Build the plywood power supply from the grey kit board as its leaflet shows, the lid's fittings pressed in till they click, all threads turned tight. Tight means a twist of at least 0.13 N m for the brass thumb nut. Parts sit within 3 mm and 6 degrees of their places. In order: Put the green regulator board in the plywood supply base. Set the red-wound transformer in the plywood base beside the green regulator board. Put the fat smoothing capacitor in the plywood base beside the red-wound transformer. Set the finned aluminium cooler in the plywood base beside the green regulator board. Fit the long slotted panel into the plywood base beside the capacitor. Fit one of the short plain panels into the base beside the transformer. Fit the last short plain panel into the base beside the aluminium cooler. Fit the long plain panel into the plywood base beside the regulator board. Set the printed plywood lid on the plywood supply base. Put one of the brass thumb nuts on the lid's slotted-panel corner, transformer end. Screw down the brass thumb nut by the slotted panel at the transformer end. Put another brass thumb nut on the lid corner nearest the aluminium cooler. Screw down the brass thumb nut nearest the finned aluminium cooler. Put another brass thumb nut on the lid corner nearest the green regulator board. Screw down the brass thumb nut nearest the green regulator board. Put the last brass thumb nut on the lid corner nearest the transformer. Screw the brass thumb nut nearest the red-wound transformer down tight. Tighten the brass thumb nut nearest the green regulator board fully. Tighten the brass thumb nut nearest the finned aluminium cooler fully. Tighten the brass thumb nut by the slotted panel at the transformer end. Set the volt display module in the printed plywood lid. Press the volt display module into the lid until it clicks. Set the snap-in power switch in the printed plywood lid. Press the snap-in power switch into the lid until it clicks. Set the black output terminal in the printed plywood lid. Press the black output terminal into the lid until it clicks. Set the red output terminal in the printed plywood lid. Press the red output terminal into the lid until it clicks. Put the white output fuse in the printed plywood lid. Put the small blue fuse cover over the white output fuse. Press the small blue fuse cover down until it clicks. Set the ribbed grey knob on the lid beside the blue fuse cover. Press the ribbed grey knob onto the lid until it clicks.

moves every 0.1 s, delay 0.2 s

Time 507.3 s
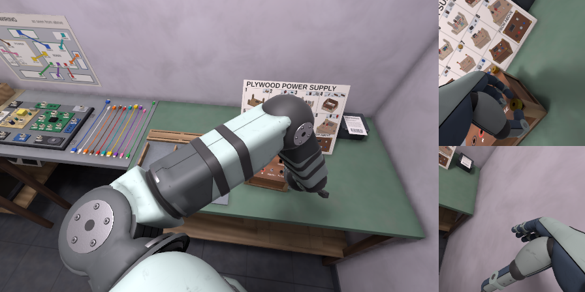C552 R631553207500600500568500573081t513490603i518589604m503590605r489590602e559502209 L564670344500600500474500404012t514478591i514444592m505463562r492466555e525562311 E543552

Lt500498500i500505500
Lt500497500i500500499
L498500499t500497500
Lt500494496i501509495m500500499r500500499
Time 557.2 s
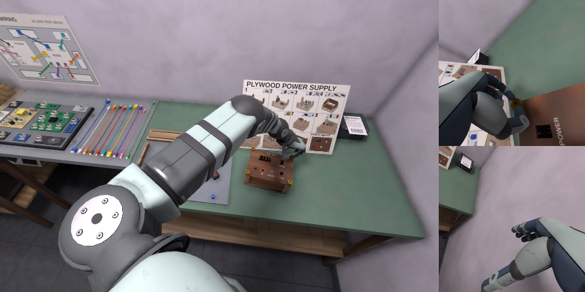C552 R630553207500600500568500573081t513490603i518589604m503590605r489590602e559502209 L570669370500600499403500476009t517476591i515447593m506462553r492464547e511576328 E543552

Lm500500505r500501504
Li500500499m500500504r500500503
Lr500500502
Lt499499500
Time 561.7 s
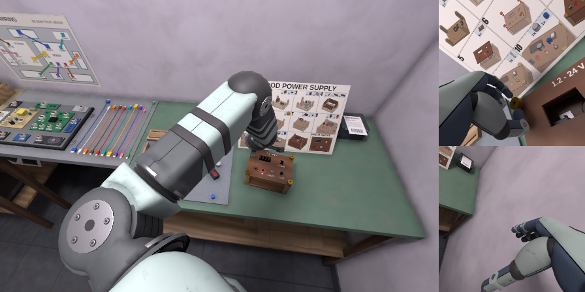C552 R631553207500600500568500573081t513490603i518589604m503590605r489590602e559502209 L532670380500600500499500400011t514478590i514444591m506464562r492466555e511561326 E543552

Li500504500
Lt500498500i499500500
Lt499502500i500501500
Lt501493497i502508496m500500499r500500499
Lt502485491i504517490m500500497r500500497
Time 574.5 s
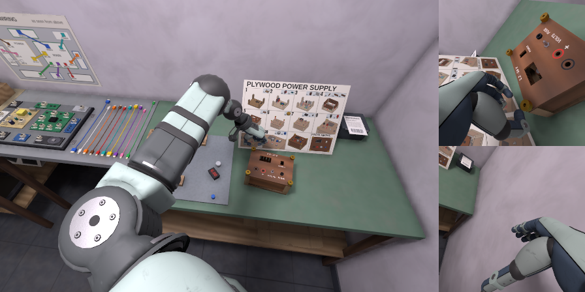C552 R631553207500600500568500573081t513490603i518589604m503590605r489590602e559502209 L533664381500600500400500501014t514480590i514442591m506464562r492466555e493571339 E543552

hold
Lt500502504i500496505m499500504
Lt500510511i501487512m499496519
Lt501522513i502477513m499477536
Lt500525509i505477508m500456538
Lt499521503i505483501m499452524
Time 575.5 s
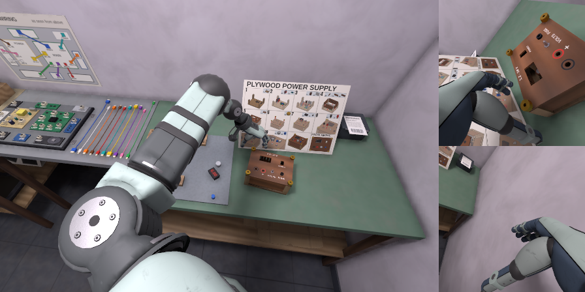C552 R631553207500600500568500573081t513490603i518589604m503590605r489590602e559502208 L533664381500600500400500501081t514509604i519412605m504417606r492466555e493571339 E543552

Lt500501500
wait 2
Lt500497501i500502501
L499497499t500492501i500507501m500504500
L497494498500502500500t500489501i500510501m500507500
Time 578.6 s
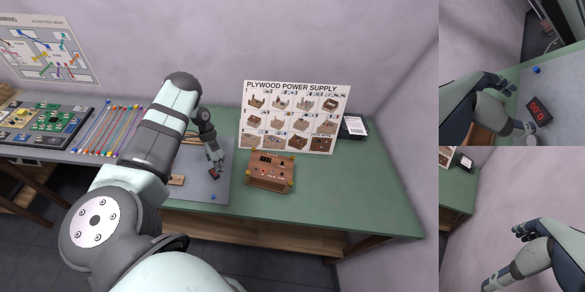C552 R631553207500600500568500573081t513490603i518589604m503590605r489590602e559502209 L492672360500600499443500582057t513495605i520426605m505426605r492466556e477574343 E543552

L499516499
L499508499
L500503499
hold
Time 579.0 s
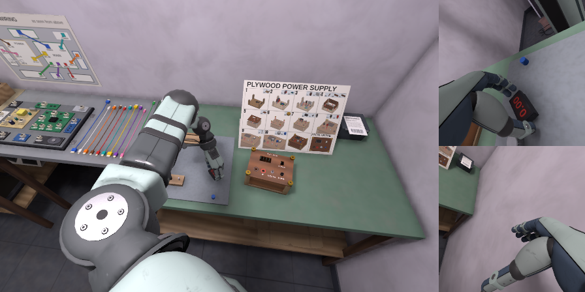C552 R631553207500600500568500573081t513490603i518589604m503590605r489590602e559502209 L492682359500600499443500582057t513495605i520426605m505426605r492466556e475585343 E543552

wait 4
L500499498
hold
hold
hold
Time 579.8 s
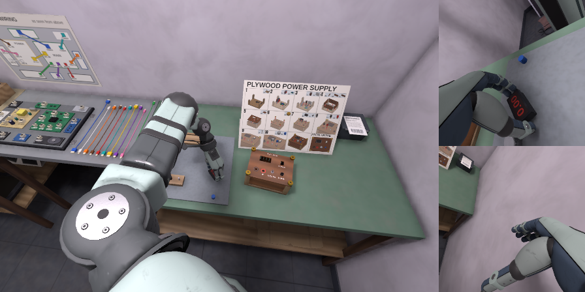C552 R631553207500600500568500573081t513490603i518589604m503590605r489590602e559502209 L492683359500600500443500582057t513495605i520426605m505426605r492466556e475586343 E543552

Lt500497500i500503500m500503500
L500499499t500495500i500505500m500505500
hold
Lt500496500i500505500m500505500
Lt500496500i500505500m500505500
Lt500496500i500505500m500505500
Lt500498500i500501500m500501500
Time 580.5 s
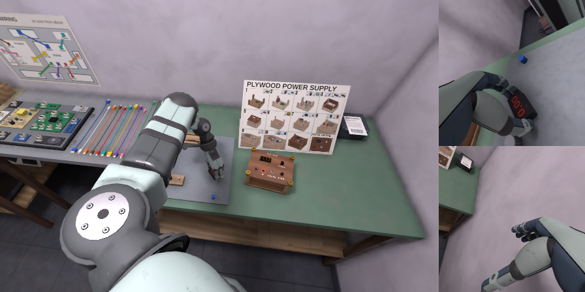C552 R631553207500600500568500573081t513490603i518589604m503590605r489590602e559502209 L492683359500600500443500582047t513491605i520432605m505432605r492466556e475586343 E543552

Lt500491499i500503500m500503499r500500498
Lt501484498i500506499m500506498
Lt501482497i499508499m500508498r500500497
L500498498t501482497i499510499m500510498
L500497498t501482497r500500498
L500492499r500500498
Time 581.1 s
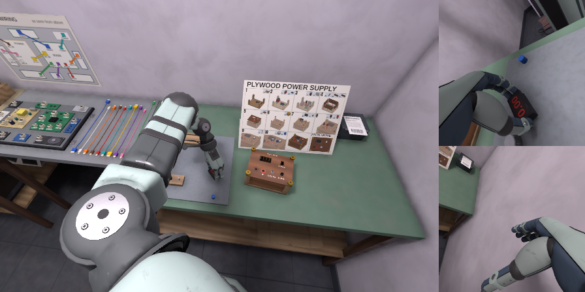C552 R631553207500600500568500573081t513490603i518589604m503590605r489590602e559502209 L492683359500600500443500582043t513489604i520433605m505433605r492466554e475586343 E543552

L499485499r500500498
L500473499
L500459499r500500498
L505452499500498500500
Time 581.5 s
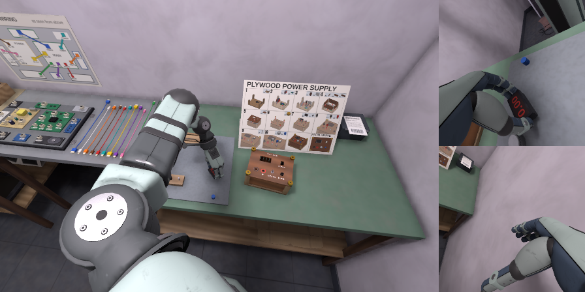C552 R631553207500600500568500573081t513490603i518589604m503590605r489590602e559502209 L492680359500600500443500582043t513489604i520434606m505433605r492466551e476582343 E543552

L514454500500494500500
L527468503500489501500r500499498
L541484506500484500500
L552495508500480500500
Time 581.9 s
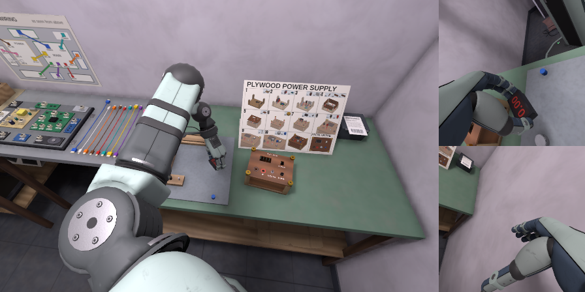C552 R631553207500600500568500573081t513490603i518589604m503590605r489590602e559502209 L495662360500600500440500580043t513489604i520434606m505433605r492466549e480566343 E543552

L558499509500478500500
L561499509500477500500r500499499
L561500509500476499500
L557500508500477499500
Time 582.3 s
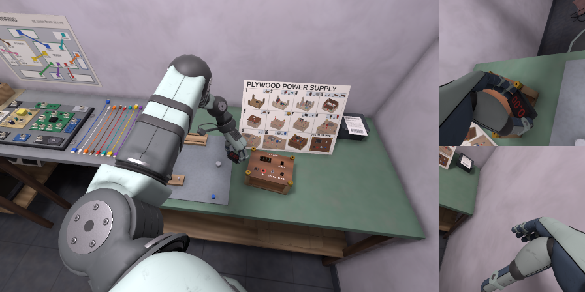C552 R631553207500600500568500573081t513490603i518589604m503590605r489590602e560502209 L516658364499600500420500561043t513489604i520434606m505433605r492465548e484562341 E543552

L548501507501481499500
L533502504501487500500
L517502502500493500500
L506502501500497499500
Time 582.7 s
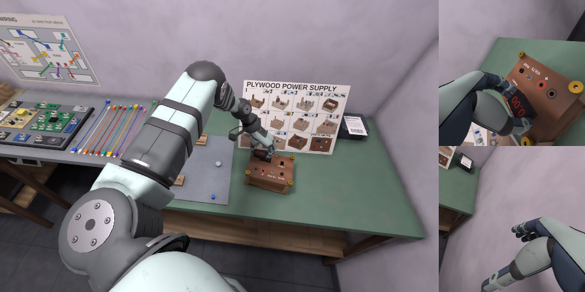C552 R631554207500600500568500573081t513490603i518589604m503590605r489590602e559502209 L539659368500600499405500532043t513489604i520434606m505433605r492464547e491564339 E543552

hold
hold
hold
hold
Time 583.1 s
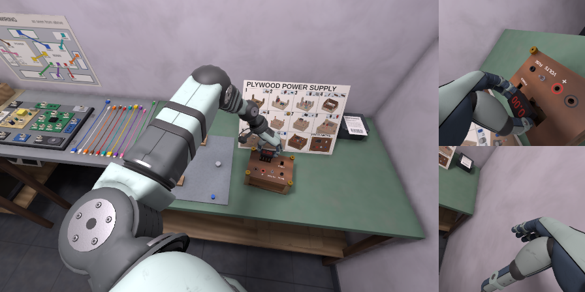C552 R631553207500600500568500573081t513490603i518589604m503590605r489590602e559502209 L544660369501600499403501526043t513489604i520434606m505433605r492464547e493566338 E543552

L500500499
L500503499
L499508499499500500500
L499511499
L498510499499500500500
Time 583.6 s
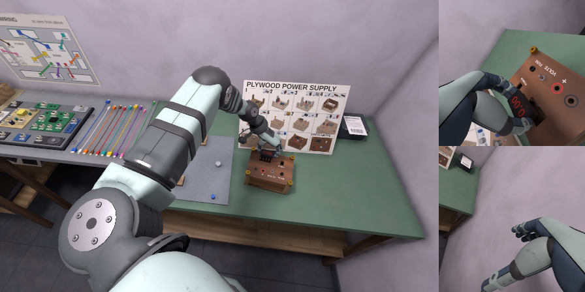C552 R631554207500600500568500573081t513490603i518589604m503590605r489590602e559502209 L544661369501600499403501526043t513489604i520434606m505433605r492464547e493566338 E543552

L499506499
hold
hold
L499499499
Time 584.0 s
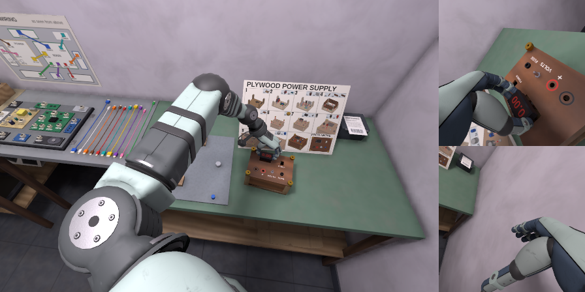C552 R631553207500600500568500573081t513490603i518589604m503590605r489590602e559502208 L544665369501600498403501526043t513489604i520434606m505433605r492464547e493571339 E543552

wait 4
L498499500
hold
L499499499
hold
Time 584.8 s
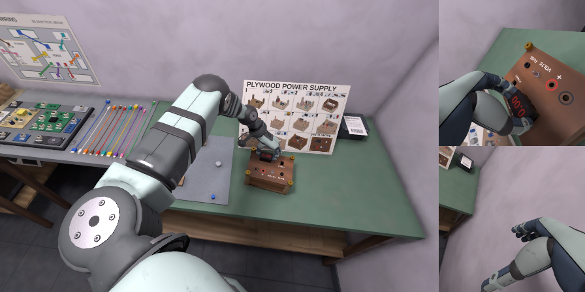C552 R631553207500600500568500573081t513490603i518589604m503590605r489590602e559502209 L544665369501600498403501526043t513489604i520434606m505433605r492464547e493571339 E543552

hold
L500499499500501499500
L500500498
hold
hold
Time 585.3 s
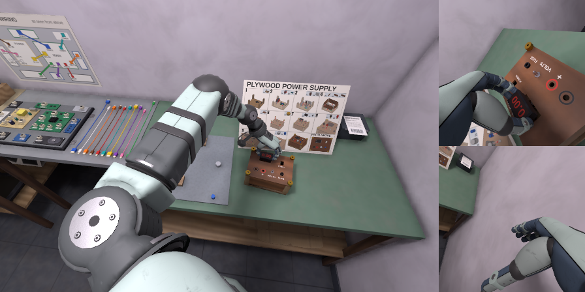C552 R631554207500600500568500573081t513490603i518589604m503590605r489590602e559502209 L544665369501600498404502527043t513489604i520434606m505433605r492464547e493571339 E543552

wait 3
L499501499
L499503499
L499505499
L499505499
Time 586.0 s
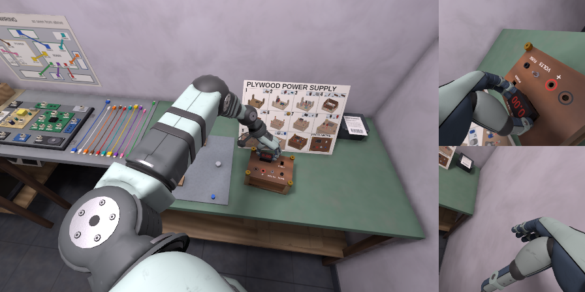C552 R631553207500600500568500573081t513490603i518589604m503590605r489590602e559502209 L544665369501600498404502527043t513489604i520434606m505433605r492464547e493572339 E543552

L499505499
L499504500
L499503499
L499501499
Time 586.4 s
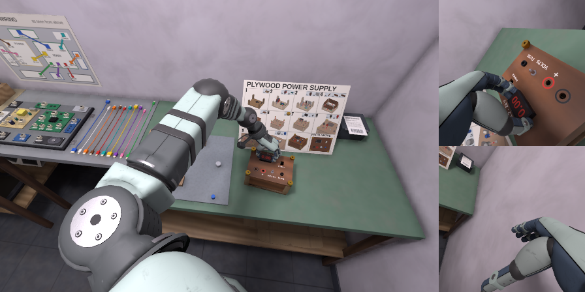C552 R631553207500600500568500573081t513490603i518589604m503590605r489590602e559502209 L544668369501600498404502527043t513489604i520434606m505434605r492464547e493574339 E543552

L499499499
hold
hold
hold
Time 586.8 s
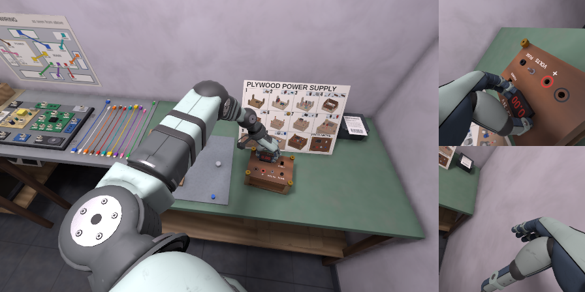C552 R631554207500600500568500573081t513490603i518589604m503590605r489590602e559502209 L544668369501600498404502527043t513489604i520434606m505434605r492464547e493575339 E543552

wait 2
Lt501489499i500506499m500505499
Lt500498500i500501500m500501500
Lt500501500i500499500m500499500
hold
Lt500501500i500499500m500499500
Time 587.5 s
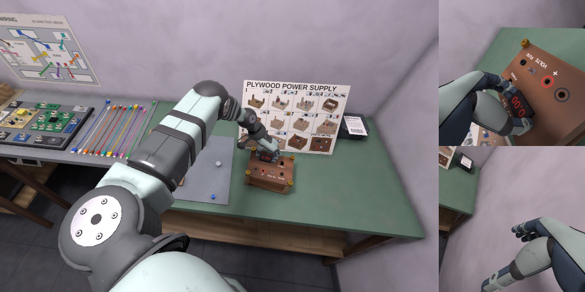C552 R631553207500600500568500573081t513490603i518589604m503590605r489590602e559502209 L544668369501600498404502527044t513490605i520433605m505433605r492464547e493575339 E543552

Li500499500m500499500
Lt500504500i500495500m500496500
Lt500504500m500496500r500501503
Lr500502505
Lt500501500r500502507
L499498499t500499500m500499500
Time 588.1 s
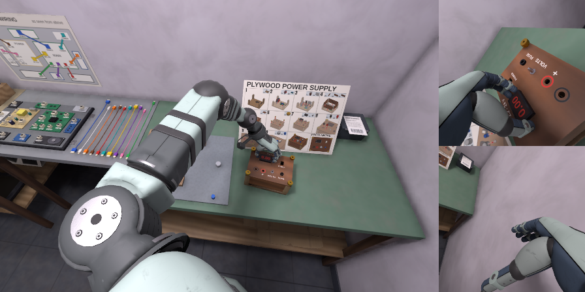C552 R631553207500600500568500573081t513490603i518589604m503590605r489590602e559502209 L544668369501600498404502527052t513494605i520429606m505429605r492465547e493575339 E543552

L499494499r500500504
L501490498
L505490497500500501500
L510492496
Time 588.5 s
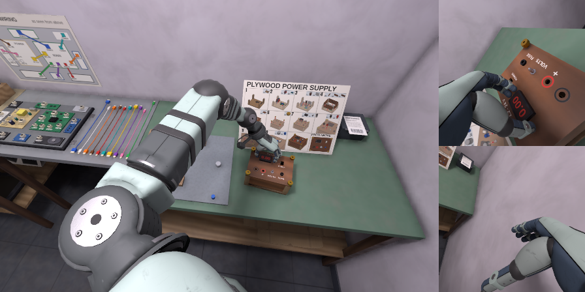C552 R631553207500600500568500573081t513490603i518589604m503590605r489590602e559502209 L544667369502600498404502527054t513494605i520427606m505428605r492467554e493574339 E543552

L515496494501500501500
L517498493
L514500495
L508501496
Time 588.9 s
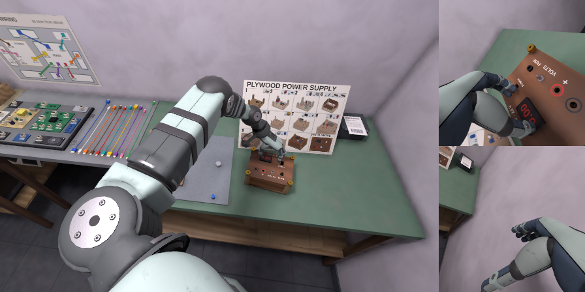C552 R631553207500600500568500573081t513490603i518589604m503590605r489590602e559502209 L548665368500600498404501527054t513494605i520427606m505427605r492466555e495571338 E543552

L503502498
L500502499501500500500
L498504500
L497505500
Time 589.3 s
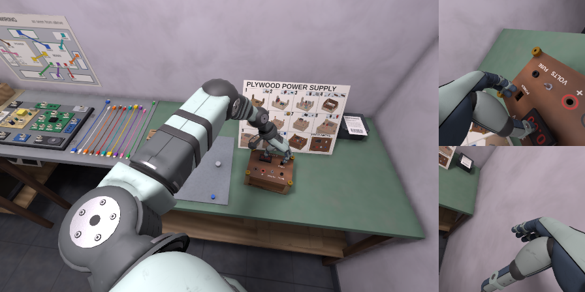C552 R631554207500600500568500573081t513490603i518589604m503590605r489590602e559502209 L553665366500600499404500527054t513494605i520427606m505427605r492466555e497573337 E543552

L496507500
L495509500
L495511500t499500500
L494512500
